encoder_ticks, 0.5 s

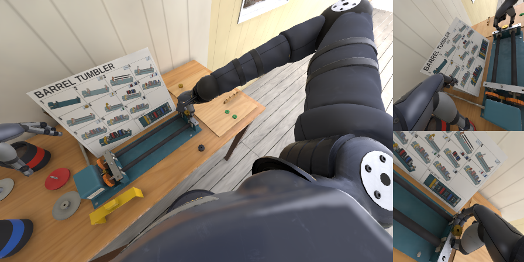R joints 110 48 -129 127 45 -49 81, 478 -156 921, 0 -1 -100, 95 30 0, 34, tips 15 22 124, 23 71 125, 7 71 125, -10 41 65, -22 40 59. L joints 65 87 -54 129 88 -63 13, 429 300 1042, 0 0 -100, -87 50 0, 96, tips 15 12 123, 21 -106 124, 4 -106 125, -13 -107 122, -28 -104 102. Torso joints 690. Base. Camera 111 -31 1386, 47 -22 -85, -43 -90 0
3304,2594,575,3489,2561,1486,2972,34,15,22,124,23,71,125,7,71,125,-10,41,65,-22,40,59,2784,3040,1429,3510,3049,1336,2191,96,15,12,123,21,-106,124,4,-106,125,-13,-107,122,-28,-104,102,690,0,0,2048

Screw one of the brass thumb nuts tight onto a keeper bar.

3439,2552,376,3393,2939,1873,2336,34,16,22,124,23,71,126,7,71,125,-10,40,66,-21,40,59,2782,3039,1428,3512,3045,1336,2194,96,15,12,123,21,-106,124,4,-106,125,-13,-107,122,-28,-104,102,691,0,0,2048
